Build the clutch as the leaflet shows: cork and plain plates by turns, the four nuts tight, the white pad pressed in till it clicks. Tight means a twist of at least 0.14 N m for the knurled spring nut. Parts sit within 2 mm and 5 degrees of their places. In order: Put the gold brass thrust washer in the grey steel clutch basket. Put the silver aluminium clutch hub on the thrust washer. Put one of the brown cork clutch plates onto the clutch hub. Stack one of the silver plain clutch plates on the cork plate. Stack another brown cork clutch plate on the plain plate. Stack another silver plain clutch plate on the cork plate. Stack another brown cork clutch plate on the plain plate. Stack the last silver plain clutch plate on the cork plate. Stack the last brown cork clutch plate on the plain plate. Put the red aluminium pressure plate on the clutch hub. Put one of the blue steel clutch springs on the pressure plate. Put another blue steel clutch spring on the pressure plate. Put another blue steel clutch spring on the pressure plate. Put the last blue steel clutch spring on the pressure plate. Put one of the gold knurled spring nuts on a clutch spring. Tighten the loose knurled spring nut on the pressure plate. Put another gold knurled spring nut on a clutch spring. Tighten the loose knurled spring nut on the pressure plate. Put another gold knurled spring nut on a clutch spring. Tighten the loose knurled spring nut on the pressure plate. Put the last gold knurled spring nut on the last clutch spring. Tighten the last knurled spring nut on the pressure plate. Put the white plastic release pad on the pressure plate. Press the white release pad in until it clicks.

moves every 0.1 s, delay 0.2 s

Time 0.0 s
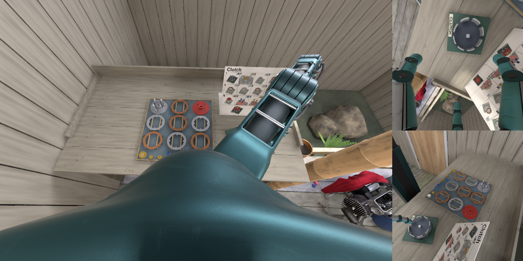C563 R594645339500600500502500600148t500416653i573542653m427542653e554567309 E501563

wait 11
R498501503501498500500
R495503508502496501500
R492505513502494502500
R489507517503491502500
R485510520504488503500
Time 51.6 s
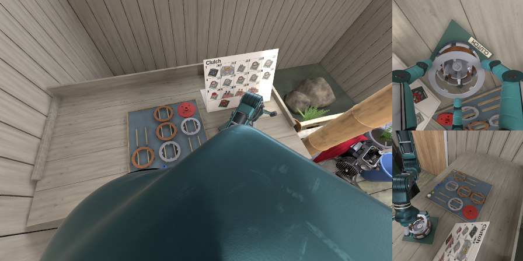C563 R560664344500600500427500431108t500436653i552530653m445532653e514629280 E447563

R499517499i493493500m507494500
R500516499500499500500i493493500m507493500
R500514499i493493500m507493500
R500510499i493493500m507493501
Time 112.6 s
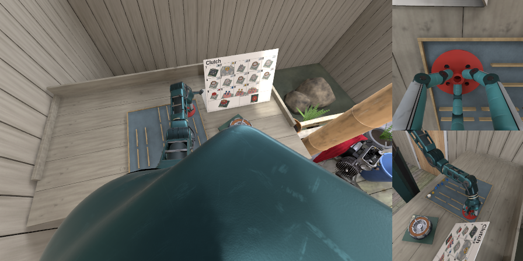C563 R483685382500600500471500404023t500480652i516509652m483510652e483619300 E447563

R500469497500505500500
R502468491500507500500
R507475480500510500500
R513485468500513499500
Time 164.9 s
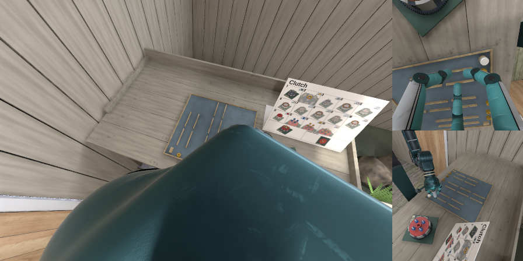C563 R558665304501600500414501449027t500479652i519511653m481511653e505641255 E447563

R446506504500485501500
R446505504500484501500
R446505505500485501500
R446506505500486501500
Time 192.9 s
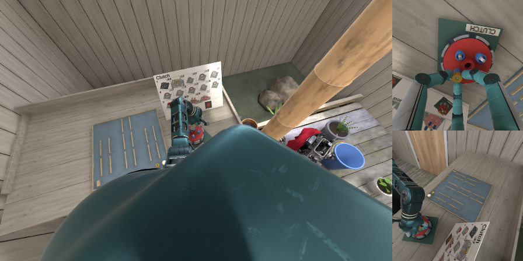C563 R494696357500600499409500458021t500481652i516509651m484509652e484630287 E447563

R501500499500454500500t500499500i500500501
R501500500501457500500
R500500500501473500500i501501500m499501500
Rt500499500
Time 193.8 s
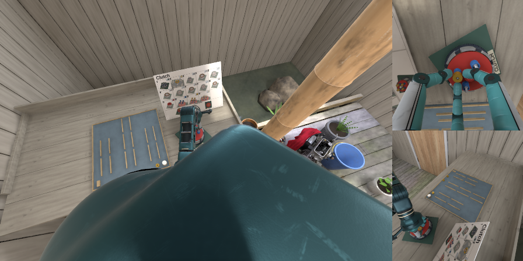C563 R495696357500600500472500404025t500479652i518510652m482510653e488637274 E447563

Rt500505500i496497500m505497500
hold
R500500500500501500500t500501500i498499499m502499499
R500500499500503500500t500503498i495497497m506497497
R500500499500506500500t500507497i491495495m510494495
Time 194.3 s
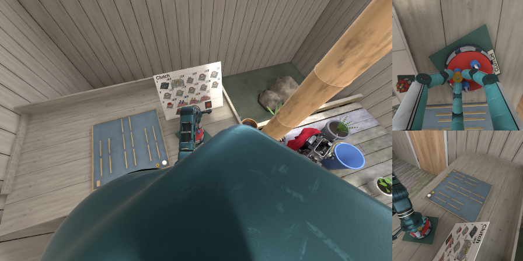C563 R494696357500600500471500404019t500482653i516509653m485509653e488637274 E447563

R500500500500512500500t500508496i490494495m511493494
R500500500500528500500
R499500500500543500500
R499500500500552500500
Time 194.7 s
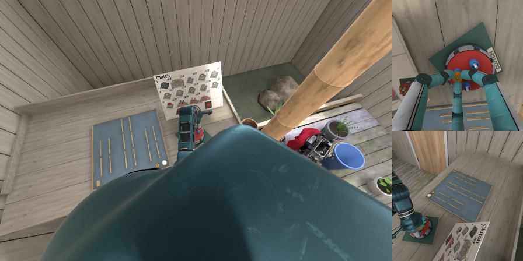C563 R494696357500600500462500408016t500483652i514508652m486508652e488636275 E447563

R500500500500555500500
R500500500500555500500
R500499500499555500500
R499499500499553500500
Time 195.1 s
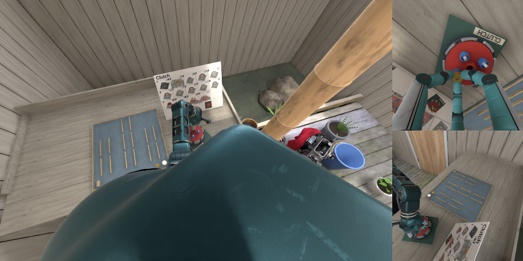C563 R494696357500600501410500456016t500483652i514508652m487508652e484632284 E447563

R500500500500551500500
R500499500500535500500
R500499499499515500500
hold
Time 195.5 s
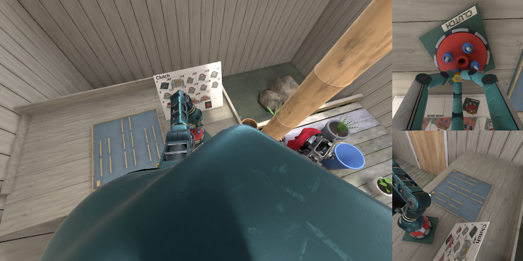C563 R494696357500600501406500534016t500483652i514508652m487508652e483619300 E447563

hold
hold
hold
R500500500500499500500t500505498i495496497m506496497
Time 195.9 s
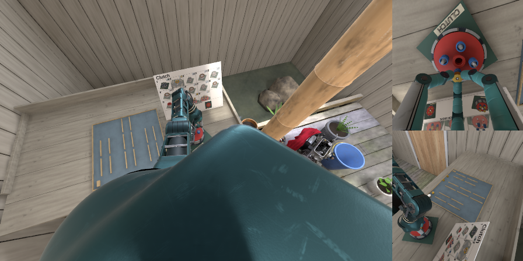C563 R494696357500600500411500546016t500483652i514508652m486508652e483615304 E447563

R500500500500495500500t500501499i499499499m502499499
R499499499500479500500t500499500i501500500m499500500
R499500499500462500500t500498500i501501500m499501500
R500500499500455500500t500498500i501501500m499501500
R500500499501454500500i501501500
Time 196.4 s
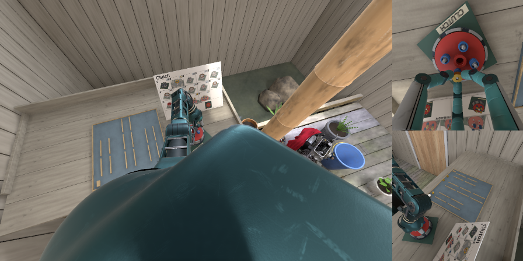C563 R494696357500600500406500533018t500482652i515509652m485508652e483618300 E447563

R500500500501453500500m499500500
R500500500500453500500t500501500
R501500500500454500500t500501500
R501500499501454500500t500499500i501501500m498501500
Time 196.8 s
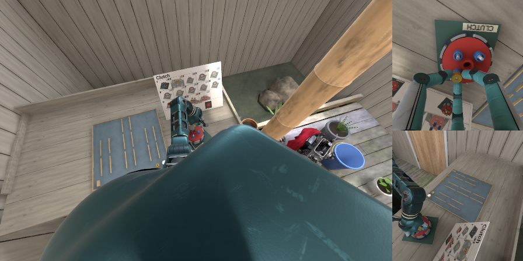C563 R494696357500600500406500465022t500480652i516509652m484509652e484630286 E447563

R500500499501454500500
R501500500501457500500
R501500501501473500500t500499501i501501501
hold
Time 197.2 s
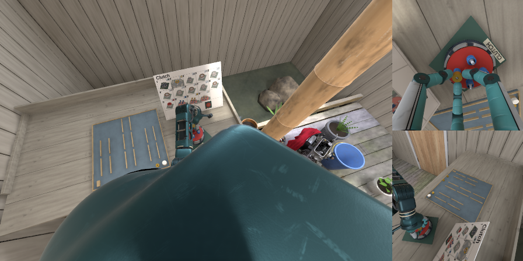C563 R494696357500600500450500413024t500480652i517510652m483510653e487636276 E447563

R500500500500499500500
hold
hold
hold
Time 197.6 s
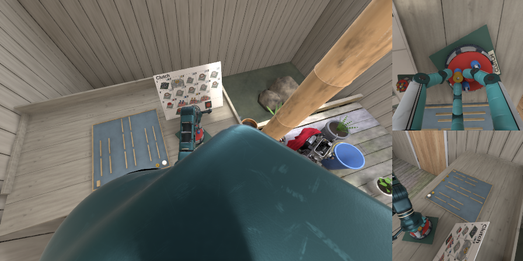C563 R494696358500600501472501404026t500479653i518511653m482510653e488637274 E447563

R500500499
R500501498
hold
hold
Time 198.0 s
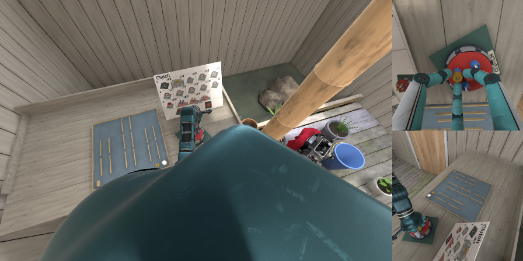C563 R494696357500600500472500404026t500479653i518511653m482510653e488637274 E447563

hold
Rt500506500i495497500m505497500
hold
R500500500500501500500t500502499i498499499m501499499
R500500500500503500500t500503497i496498497m504498497
R500500500500506500500t500507496i492495495m508495495
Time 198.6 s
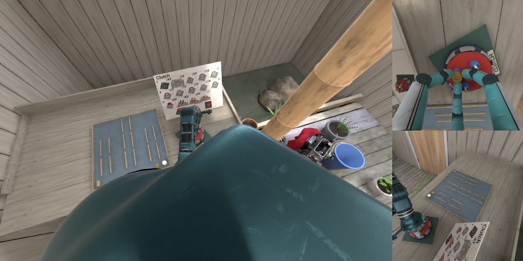C563 R494696357500600501472501404019t500482653i515509653m485509653e488637274 E447563

R500499500500511500500t500508496i491495495m509495495
R500499499500524500500t500508497m509495496
R499499500500537500500
R499499500500543500500
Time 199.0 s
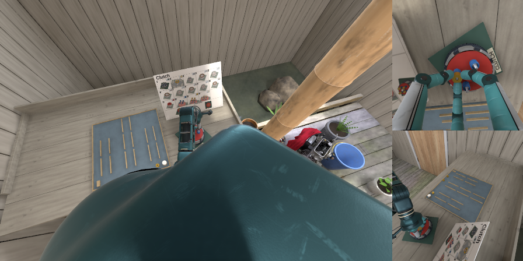C563 R495696357500600500463500407016t500483652i514508651m486508651e488637274 E447563

R500499500500544500500
R500499500500544500500
R500499500499545500500
R500499500499545500500
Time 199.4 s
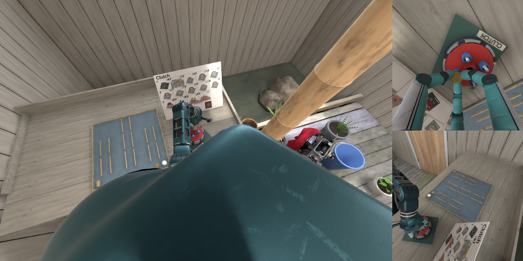C563 R494696357500600501417500444016t500483652i513508651m486508652e485633281 E447563

R500499500500544500500
R500499499500544500500
R500499499500541500500
R500499499499526500500
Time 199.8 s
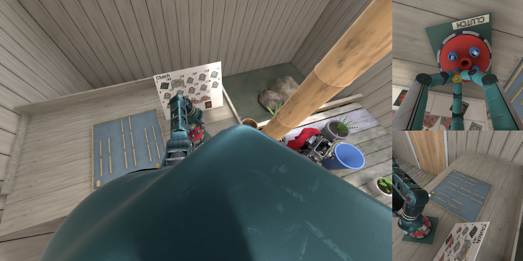C563 R494696357500600501400500508016t500483652i513508651m486508652e483624294 E447563

Rm509494495
hold
hold
R500499499500499500500t500503498i496498498m505497497
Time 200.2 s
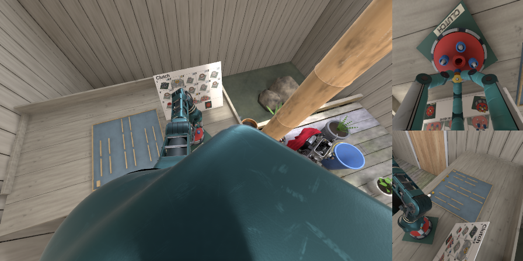C563 R494696357500600500411500546016t500483652i513508651m486508652e483615303 E447563

R500499499500494500500t500500499i499500500m501500500
R500500499500478500500t500499500i501500500m499500500
R500500500500462500500t500499500i501501500m499501500
R500499499500454500500t500498500i502501499m499501499
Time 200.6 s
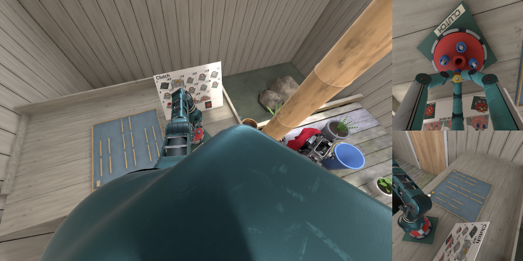C563 R494696357500600500410500543017t500482652i514508652m485509652e483616302 E447563

R500499499501453500500
R500500499501453500500t500499500
R500501500500453500500
R500501500500454500500
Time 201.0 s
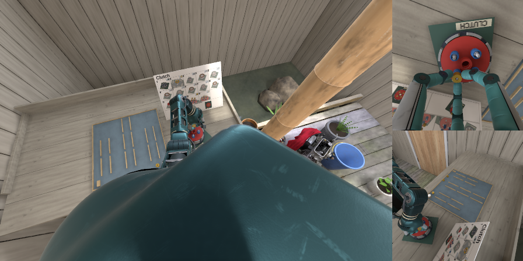C563 R494696357500600500402500482022t500480652i516509651m483510652e483628289 E447563

R500500500501454500500
R500500499501453500500
R501500499501456500500i500500501m499500501
R501500500501473500500
